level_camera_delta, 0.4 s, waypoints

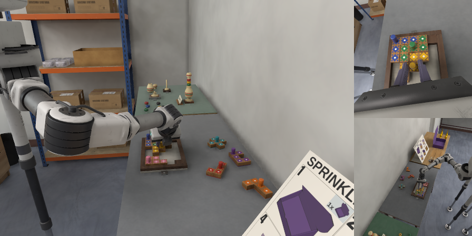R -67 461 895, -19 77 61, 96 1 28, 26. Base. Camera 507, 0 36 93, 100 1 0

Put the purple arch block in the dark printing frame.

R500481500500500500500 B500500500
